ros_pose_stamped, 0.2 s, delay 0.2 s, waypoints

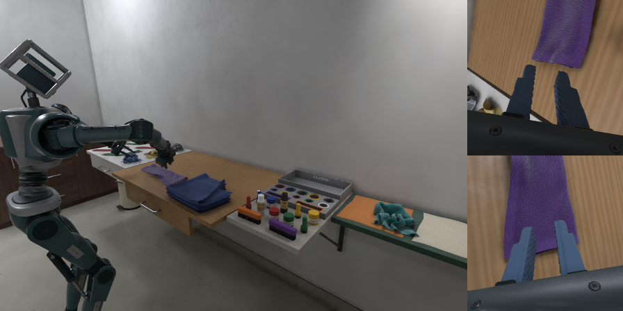R 553 -152 947, 42 55 -72, 87 0 50, 22. L 527 227 947, 72 -33 -61, -65 0 -76, 22. Base. Camera -193 -1348 1403, 71 64 -29, 67 -74 -1
right_pose: {position: {x: 0.5530, y: -0.1523, z: 0.9466}, orientation: {x: -0.601, y: -0.708, z: -0.371, w: 0.021}}
right_gripper: {position: 0.0222}
left_pose: {position: {x: 0.5268, y: 0.2274, z: 0.9466}, orientation: {x: -0.585, y: 0.681, z: -0.399, w: 0.185}}
left_gripper: {position: 0.0220}
base: {forward: 0.0000, left: 0.0000, turn_left: 0.000}

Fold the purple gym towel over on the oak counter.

right_pose: {position: {x: 0.5504, y: -0.1489, z: 0.9440}, orientation: {x: -0.630, y: -0.705, z: -0.324, w: 0.020}}
right_gripper: {position: 0.0252}
left_pose: {position: {x: 0.5267, y: 0.2277, z: 0.9459}, orientation: {x: -0.583, y: 0.679, z: -0.402, w: 0.193}}
base: {forward: -0.0002, left: 0.0002, turn_left: 0.000}
